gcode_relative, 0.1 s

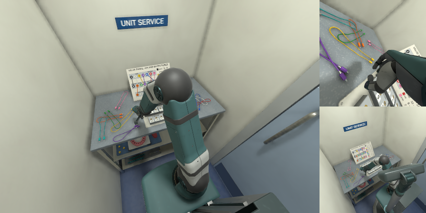R 551 134 87, 15 -12 -98, 89 44 8, 12, tips 17 28 107, 17 66 108, 6 44 74. Base. Head -19 47. Camera 15 147 740, 65 -22 -73, -32 -95 0

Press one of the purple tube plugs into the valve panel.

G91 G1 X-1.0 Y3.2 Z-13.0 A-2.8 B-0.4 C3.8 S11.5
